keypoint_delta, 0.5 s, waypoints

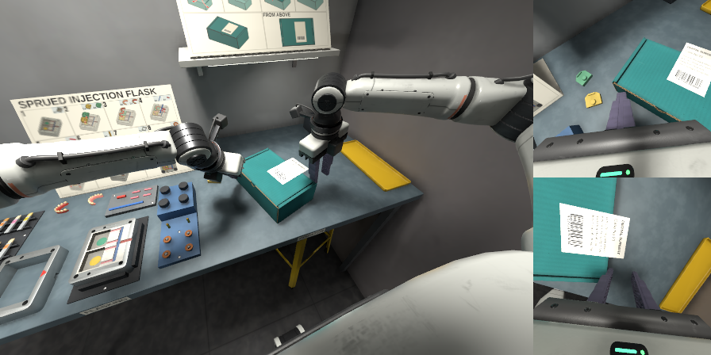R 164 379 402, 15 98 12, 77 -20 60, 43. L -104 388 417, 12 81 57, 98 0 -22, 0. Base. Head -22 44. Camera 1254, 0 69 72, 100 0 0

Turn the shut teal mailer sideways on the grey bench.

R496500463488500497512502476 L504501519513499496505498501 B500500500
